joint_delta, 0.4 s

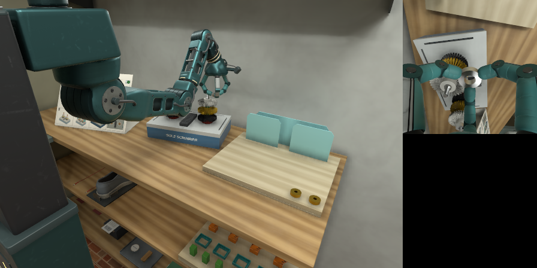R joints -8 65 77 -19 -105 -162, 652 42 1030, -1 0 -100, -93 36 1, 28, tips 0 -23 135, 19 11 135, -19 11 136. Torso joints 557. Base. Camera -215 -488 1366, 73 51 -45, 57 -82 0

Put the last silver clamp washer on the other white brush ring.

R452569331522606517485t500506497i489494493m512493492 B500500500
